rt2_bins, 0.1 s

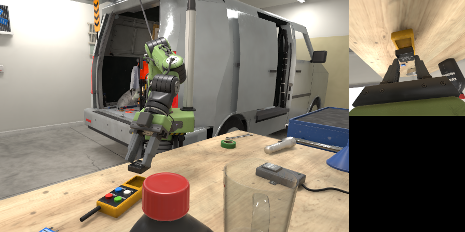R 656 16 987, 54 -26 -80, 43 90 0, 41. Camera 1207 125 1219, -98 -4 -21, -4 100 2

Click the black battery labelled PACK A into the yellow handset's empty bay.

0 129 128 125 128 128 128 171
